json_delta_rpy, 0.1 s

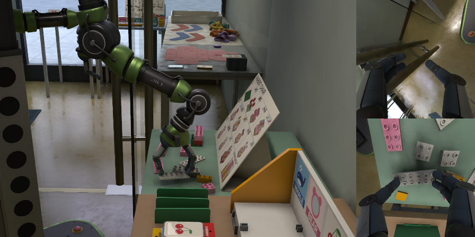R 272 -454 806, 0 0 -100, 91 -41 0, 67, tips 0 -42 145, 12 42 147, -12 42 147. L 336 166 966, 52 -11 -85, -83 18 -53, 41, tips 0 29 145, 12 -28 147, -12 -28 147. Base. Camera -383 -1380 1436, 54 75 -37, 82 -58 2

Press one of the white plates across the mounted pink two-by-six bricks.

{"right": {"position": {"x": 11.3, "y": 8.7, "z": 5.9}, "rotation": {"roll": -0.1, "pitch": 0.0, "yaw": 6.9}, "grip": 0.41}, "left": {"position": {"x": -0.2, "y": 0.4, "z": 0.0}}}
